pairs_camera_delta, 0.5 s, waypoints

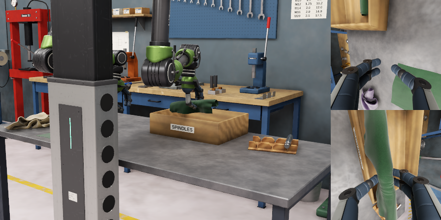R 139 -30 1853, 32 75 57, 50 -65 57, 22, tips 0 -21 145, 12 19 147, -12 18 147. L -196 -20 1980, 29 80 53, -53 59 -60, 23, tips 0 20 146, 12 -19 147, -12 -20 146. Base. Camera 458, 0 -99 -17

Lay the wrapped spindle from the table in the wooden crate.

R: position x=+35 y=-10 z=+101 rotation rx=-0.5 ry=-0.7 rz=+0.5 grip=-15 thumb thumb_x=+0 thumb_y=+31 thumb_z=-15 index index_x=+0 index_y=-25 index_z=-10 middle middle_x=+0 middle_y=-27 middle_z=-12 | L: position x=-1 y=+0 z=+0 grip=+1 thumb thumb_x=+0 thumb_y=+0 thumb_z=+0 index index_x=+0 index_y=+0 index_z=+0 middle middle_x=+0 middle_y=+0 middle_z=+1 | base forward=+0 left=+0 turn_left=+0.0
